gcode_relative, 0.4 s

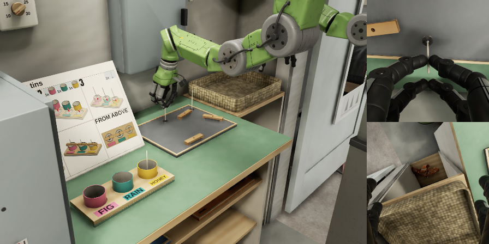R 426 -151 208, 0 0 -100, 20 98 0, 126, tips 18 -74 147, 18 74 147, -18 74 147, -18 -74 147. L 611 236 81, 21 5 -98, -22 98 0, 0, tips 18 8 146, 18 -8 146, -18 -6 146, -18 8 147. Base. Camera -443 909 624, 72 -53 -45, -59 -81 1

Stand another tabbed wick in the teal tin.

T2 G91 G1 X-9.5 Y10.4 Z36.6 A0.0 B0.0 C0.0 S0.0
